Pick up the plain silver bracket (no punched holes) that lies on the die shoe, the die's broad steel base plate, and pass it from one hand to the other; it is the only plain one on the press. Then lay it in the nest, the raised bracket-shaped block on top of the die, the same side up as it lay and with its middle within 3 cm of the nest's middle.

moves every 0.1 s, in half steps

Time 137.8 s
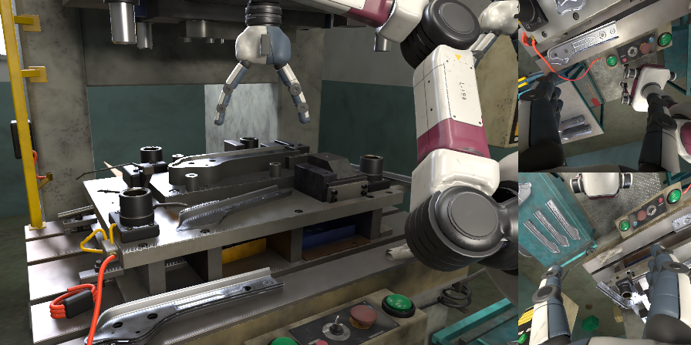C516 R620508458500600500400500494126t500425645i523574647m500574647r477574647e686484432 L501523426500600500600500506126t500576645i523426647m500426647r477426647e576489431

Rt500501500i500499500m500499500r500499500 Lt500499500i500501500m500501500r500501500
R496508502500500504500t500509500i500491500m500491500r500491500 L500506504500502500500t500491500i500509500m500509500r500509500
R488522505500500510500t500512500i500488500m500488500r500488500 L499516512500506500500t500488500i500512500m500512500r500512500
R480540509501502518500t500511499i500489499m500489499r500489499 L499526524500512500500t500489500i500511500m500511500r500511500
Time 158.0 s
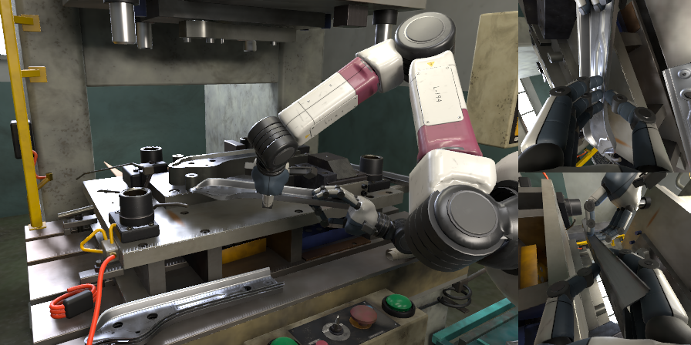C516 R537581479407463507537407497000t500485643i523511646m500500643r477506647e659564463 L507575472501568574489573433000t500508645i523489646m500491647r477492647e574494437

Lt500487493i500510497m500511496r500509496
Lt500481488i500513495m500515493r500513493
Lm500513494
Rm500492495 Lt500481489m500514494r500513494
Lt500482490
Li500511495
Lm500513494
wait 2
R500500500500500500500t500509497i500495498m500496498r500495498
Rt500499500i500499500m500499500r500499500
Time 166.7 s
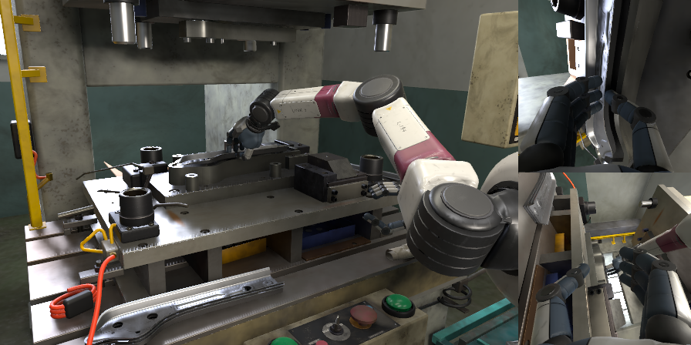C516 R570583476402481508518402498045t500468645i523530647m500530647r477530646e693549467 L485567549464566566536575444003t500508644i523487645m500488645r477490646e563522455

L498502504i500492501m500492501r500492501
Li500491501m500490501r500490502
Lt500499499i500492501r500490502
Lm500495501
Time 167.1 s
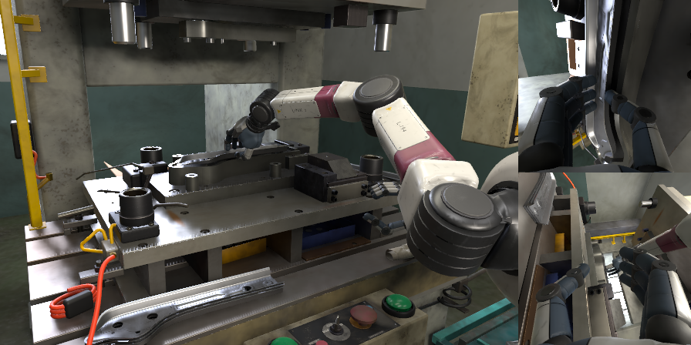C516 R570583476402481508518402498045t500468645i523530647m500530647r477530646e693549467 L485567549464566566536575444012t500509644i523478646m500479646r477480647e562522455

hold
hold
hold
L502488496
L506474492500500498500
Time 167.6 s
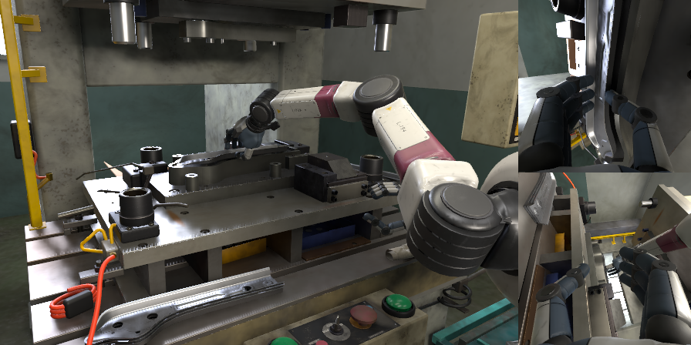C516 R570584476402482508518402498045t500468645i523530647m500530647r477530646e693549468 L485567549464566566536575444015t500510644i523475646m500477647r477476648e563521455

L508466490
L506470490
L504486494
L502494498m500499500r500499499
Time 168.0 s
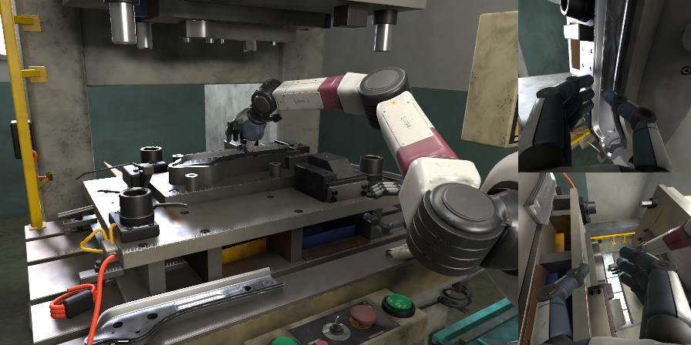C516 R570583476402481508518402498045t500468645i523530647m500530647r477530646e693549467 L487561547465566566536575444014t500508644i523475646m500477647r477476648e564518453

Li500500501
hold
L500500500
Le492490496
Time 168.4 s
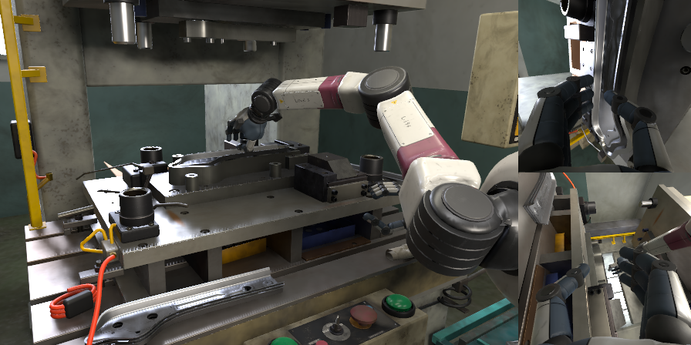C516 R570583476402482508518402498045t500468645i523530647m500530647r477530646e693549467 L487561547465566566536575444015t500508644i523475647m500476647r477475647e564518453

Le484478491
Le479472487
L500498498t500511501i500505500m500504500r500505500e481472485
L508492490t500522501i500496500m500496500r500496500e495470484
